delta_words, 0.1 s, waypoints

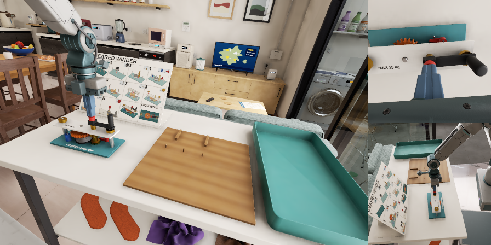R -287 275 548, 0 100 0, 98 0 -21, 0. Camera 406, 4 46 89, 100 -10 0

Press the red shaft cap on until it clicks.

R up 4 near 1 tipaway 0 open 1
